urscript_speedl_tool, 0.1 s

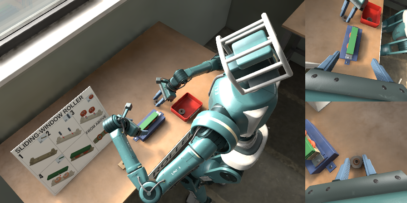R 9 1295 881, -58 80 -16, -28 -1 96, 35. L -81 1178 660, 43 81 39, 75 -8 -66, 90. Base. Camera 1311, -1 83 56, 100 1 0

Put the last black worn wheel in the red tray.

speedl(in_tool([0.000, 0.000, 0.000, 0.00, 0.00, 0.00]), a=5) # right
rq_move(198) # right
speedl(in_tool([0.000, 0.000, 0.000, 0.00, 0.00, 0.00]), a=5) # left
rq_move(47) # left
set_base([0.000, 0.000, 0.00])
